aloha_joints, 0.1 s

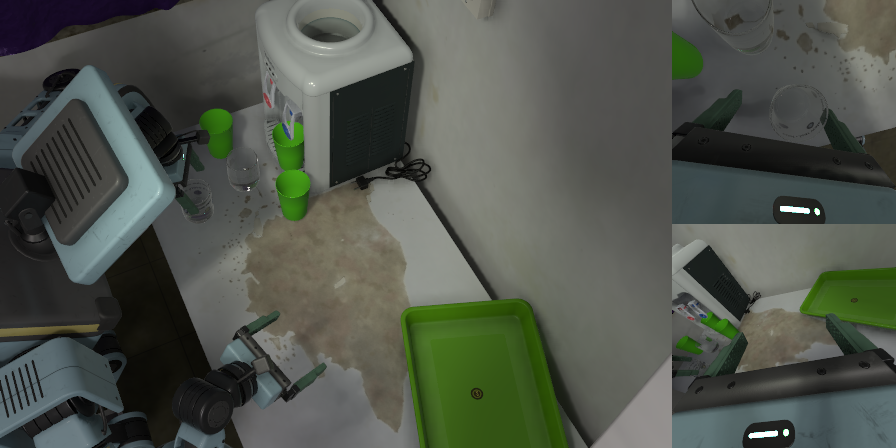R joints 53 62 19 141 -111 73 35, 484 -320 268, 87 34 -37, 30 -94 -16, 110. L joints 96 54 -53 132 -109 96 43, 465 213 70, 29 -15 -95, -43 -90 1, 110. Torso joints 261. Camera 291 -871 1501, 24 50 -83, 91 -42 1
[1.667, 0.944, -0.922, 2.298, -1.896, 1.676, 0.742, 1.00, 0.923, 1.089, 0.336, 2.465, -1.938, 1.270, 0.617, 1.00, 0.261]

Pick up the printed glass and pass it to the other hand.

[1.665, 0.945, -0.925, 2.299, -1.903, 1.677, 0.742, 1.00, 0.923, 1.090, 0.335, 2.465, -1.938, 1.269, 0.617, 1.00, 0.261]
